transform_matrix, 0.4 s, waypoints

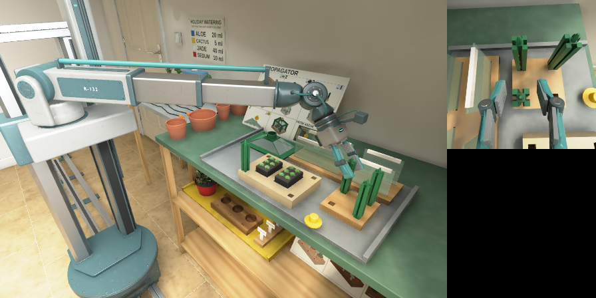R 847 522 937, 65 0 -76, 0 -100 0, 45. Base. Camera 1058 -111 1343, -67 56 -49, 66 75 -4
matrix: 0.756 0.003 0.655 0.847 0.003 -1.000 0.002 0.522 0.655 0.001 -0.756 0.937; gripper: 0.045
base: 0.000 0.000 0.000

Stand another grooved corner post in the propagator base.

matrix: 0.756 0.003 0.654 0.846 0.003 -1.000 0.002 0.522 0.654 0.001 -0.756 0.937; gripper: 0.005
